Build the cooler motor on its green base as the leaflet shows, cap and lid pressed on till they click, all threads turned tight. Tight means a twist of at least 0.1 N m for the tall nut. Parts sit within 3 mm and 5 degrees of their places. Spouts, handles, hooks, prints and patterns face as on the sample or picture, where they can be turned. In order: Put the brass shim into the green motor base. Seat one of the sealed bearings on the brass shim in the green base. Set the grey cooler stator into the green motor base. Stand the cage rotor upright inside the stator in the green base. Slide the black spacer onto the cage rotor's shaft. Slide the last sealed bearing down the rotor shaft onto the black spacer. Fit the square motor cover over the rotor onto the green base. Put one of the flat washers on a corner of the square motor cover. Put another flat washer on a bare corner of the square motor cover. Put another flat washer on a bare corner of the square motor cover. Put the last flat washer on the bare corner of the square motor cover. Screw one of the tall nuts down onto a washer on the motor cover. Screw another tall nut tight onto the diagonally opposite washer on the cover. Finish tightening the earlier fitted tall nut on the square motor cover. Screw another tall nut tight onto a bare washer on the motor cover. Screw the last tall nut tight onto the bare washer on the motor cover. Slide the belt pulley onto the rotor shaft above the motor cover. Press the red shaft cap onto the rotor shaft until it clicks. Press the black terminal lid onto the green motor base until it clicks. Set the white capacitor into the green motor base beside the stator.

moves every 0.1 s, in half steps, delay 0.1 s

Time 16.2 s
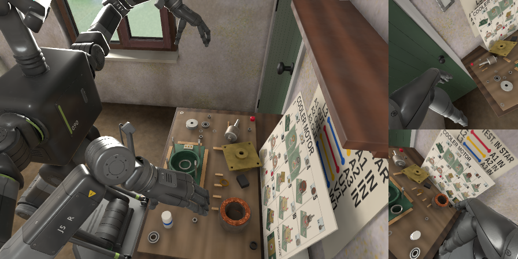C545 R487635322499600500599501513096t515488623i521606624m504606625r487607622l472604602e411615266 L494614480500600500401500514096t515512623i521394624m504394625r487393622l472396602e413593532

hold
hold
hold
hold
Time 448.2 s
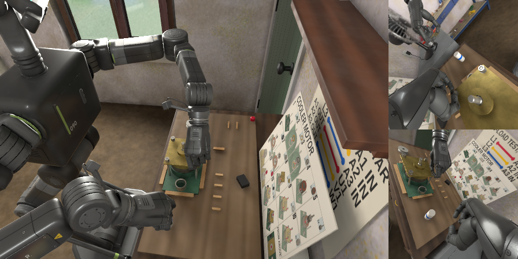C545 R473648318500600500589500545009t517530606i518565608m506543574r490540566l479539559e388605262 L497663372512599498520499598003t519466606i518441608m507455563r490457556l478458551e479613470

L495500503500610500500
L494500505500610500500e505510399
L494500505500598500500
L496500505500578500500
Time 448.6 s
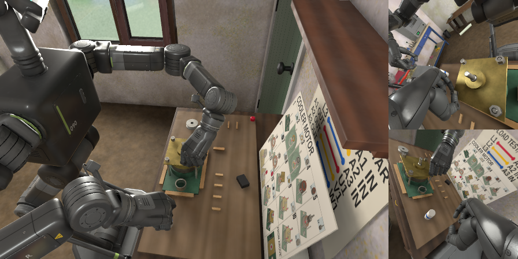C545 R473649318500600500589500545009t517530606i518565608m506543574r490540566l479539559e388605262 L497664372507599490584500555003t518466606i518442608m507455563r490457556l478458551e480619455

L496498505500548500500
hold
hold
hold
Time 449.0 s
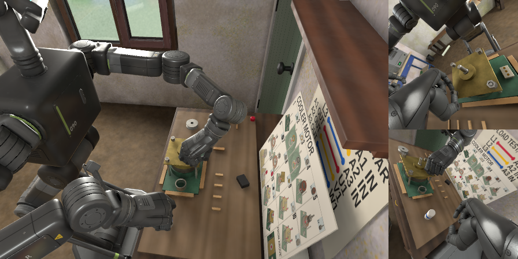C545 R473649318500600500589500545009t517530606i518565608m506543574r490540566l479539559e388605262 L496664372502599487598500521003t518467606i518442608m507455563r490457556l478458551e480618444

hold
Lt500496499i501504498
Lt501500500i500501500
Lt500501500i500499500
Lt500502500i500498500
Lt500503500i500497499
Lt500503500i499497500
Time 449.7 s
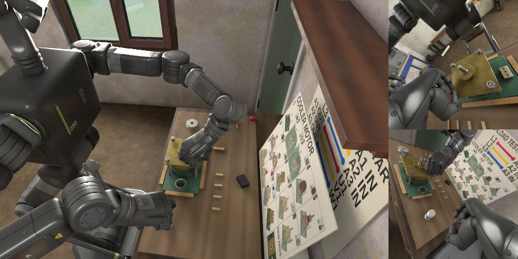C545 R473648318500600500589500546009t517530606i518565608m506543574r490540566l479539559e388605262 L496664372502599488598500521005t518468607i518441608m507455563r490457556l478458551e480618444

Lt500503500i499496500m500500501
Lt500501499m500501505r500501502l500500503
Lm500502507r500502506l500501504
Lt500499500i500499500m500502508r500502505l501503506
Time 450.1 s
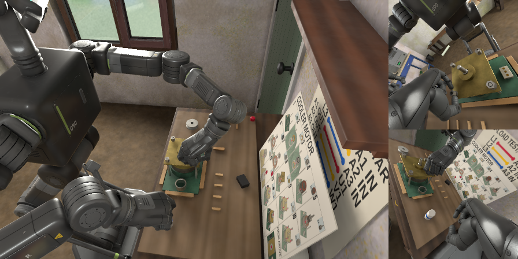C545 R473648318500600500589500545009t517530606i518565608m506543574r490540566l479539559e388605262 L496664372503599488598500521010t518471607i518437608m507455564r490457556l478458551e480618444

L499498502500484500500m499500506r500503504l500502503e502496515
L499498502500458500500r500502503l500500502
L499498502500426500500m500499502r500501503l501501503
R499496504 L499498502500402500500l501501503e500498598
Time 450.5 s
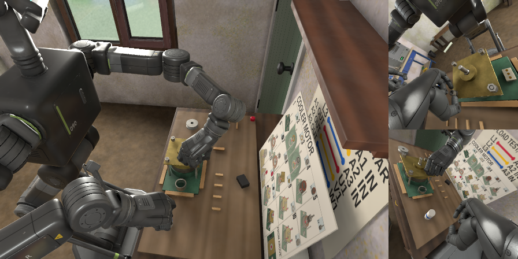C545 R473649318500600500589500545009t517530606i518565608m506543574r490540566l479539559e388605262 L497664372504599489594500533010t518471607i518436608m506456573r490461562l478460556e480618447

L499496504500390500500m500500501r500500502
L499496504498390499500r500499501e492468590
L498496501498396499500r500499501e490448570
L498496499498408499500r500499501
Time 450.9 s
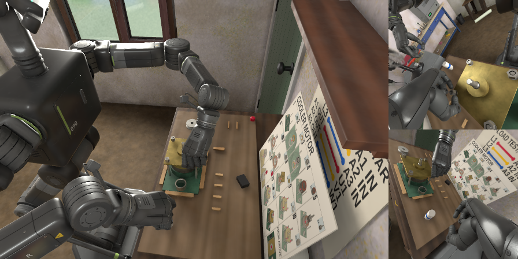C545 R473648318500600500589500546009t517530606i518565608m506543574r490540566l479539559e388606262 L497664372510599494559499581010t518470607i518436608m506456574r490461565l479461559e480616466

L498496499498418499500
L499496502498424499500
L499498504498424499500e498478499
L499498504498420501500e502512492
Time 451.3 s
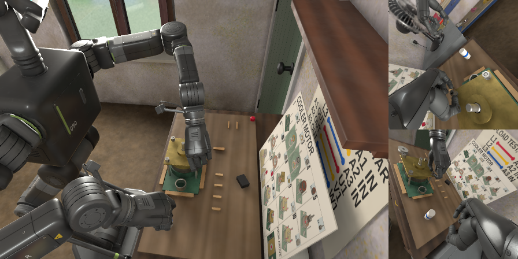C545 R473648318500600500589500545009t517530606i518565608m506543574r490540566l479539559e388606262 L497664372513599501494499600010t518470607i518436608m506456574r490460566l479461559e478604472

L499498504498416501500
L501496502500408500500
L499496502501398498500
L500496500501388498500
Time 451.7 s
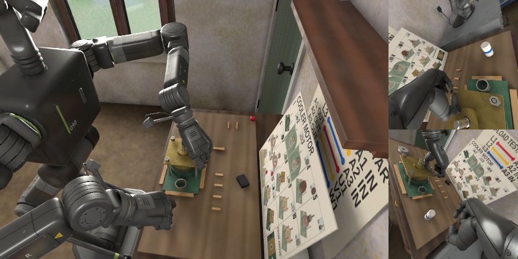C545 R473648318500600500589500546009t517530606i518565608m506543574r490540566l479539559e388605262 L497664373510599506449500586010t518470607i518436608m506456574r490460566l479461559e479605469

L499496502501382498500
L499498504500380500500e501502390
L498498506500380500500e494500392
L496498505502380501500e485478394
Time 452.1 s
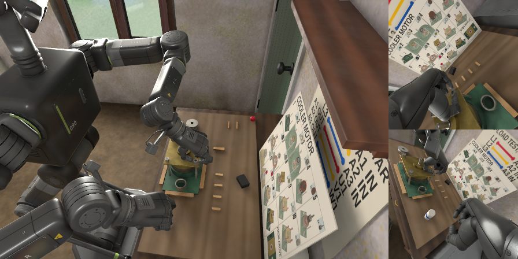C545 R473648318500600500589500545009t517530606i518565608m506543574r490540566l479539559e388605262 L497663373502599511401500516010t518470607i518436608m506456574r490460566l479461559e480606451

L497496503502380501500e480482398
L497496503502380501500
L495496503502384501500e477506416
L495498503502398501500e475486430
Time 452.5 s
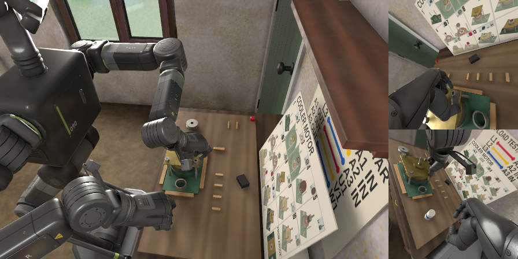C545 R473648318500600500589500545009t517530606i518565608m506543574r490540566l479539559e388605262 L497663373493599509421500438010t518470607i518436608m506456574r490460566l479461559e477604432

L498496501500416500500e477476445
L498496501498448499500
L499496504498478499500
L499498504500496500500
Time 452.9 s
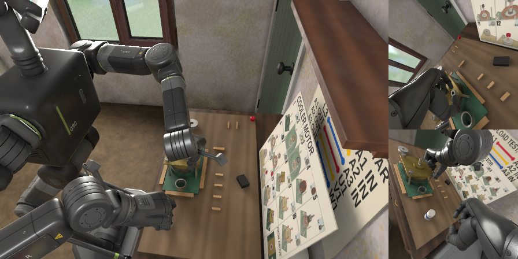C545 R473648318500600500589500546009t517530606i518565608m506543574r490540566l479539559e388605262 L496663373488599504466500406010t518470607i518436608m506456574r490460566l479461559e473602422

hold
hold
Lt500495500i501505500
hold
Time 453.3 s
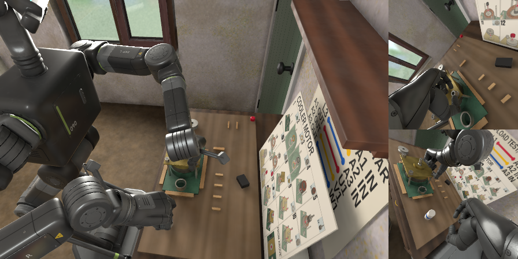C545 R473648318500600500589500546009t517530606i518565608m506543574r490540566l479539559e388605262 L496663373488599504470500405010t518470607i518436608m506456574r490460566l479461559e473602421

hold
Lt500502500i500505500
Li500505500
Li500505500
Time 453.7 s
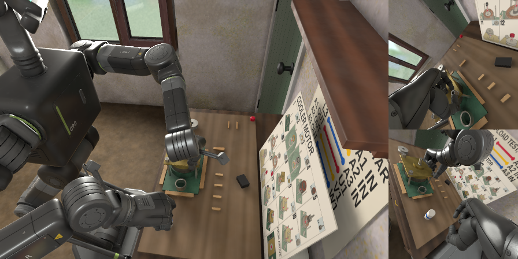C545 R473648318500600500589500545009t517530606i518565608m506543574r490540566l479539559e388605262 L496663373488599504470500405004t518468607i519441608m506456574r490460566l479461559e473602421

Lt500498499i500501499
Lt500494497i500502497m500500498r500500498l500500499
Lt501491496i501505496m500500497r500500497l501500497
Lm500500497
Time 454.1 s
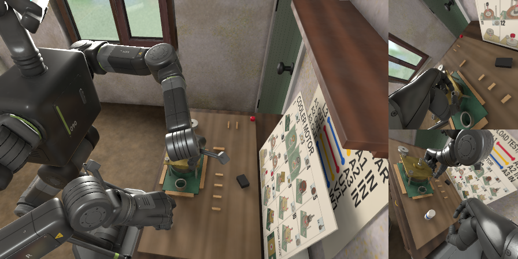C545 R473648318500600500589500546009t517530606i518565608m506543574r490540566l479539559e388605262 L496663373488599504470500405003t518468606i519443608m506456574r490460565l479461559e473602421

Lt500492497i501508497m500500497r500500497
Lm500500497r500500497l501500498
L499500504500512500500m500500497l500500498
L499500504500540500500t501492496m500500497r500500497l500500498
